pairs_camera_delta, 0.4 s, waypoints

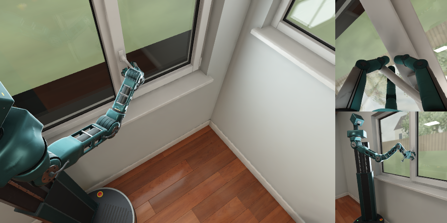R -220 -246 1222, -42 -51 75, -54 -52 -66, 14, tips 0 -13 153, 14 8 152, -15 9 152. Camera 2115, 3 -59 -81

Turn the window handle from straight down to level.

position x=+35 y=-30 z=-7 rotation rx=+11.5 ry=+13.5 rz=-8.8 grip=-14 thumb thumb_x=+0 thumb_y=+0 thumb_z=+1 index index_x=-1 index_y=+0 index_z=+0 middle middle_x=+8 middle_y=-5 middle_z=-4
